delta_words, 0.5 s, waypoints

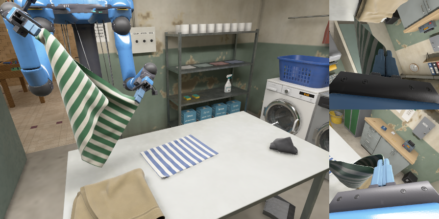R -424 -1 691, 72 33 -61, -34 -60 -72, 2. L -139 304 832, -25 46 -85, 71 -51 -48, 6. Base. Camera 1476, -1 39 92, 100 3 0

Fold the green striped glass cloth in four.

R left 33 down 32 near 15 tipaway 13 cw 5 tipright 6 close 2 L right 17 up 37 away 2 tipaway 3 ccw 1 tipright 11 open 1 B500500500
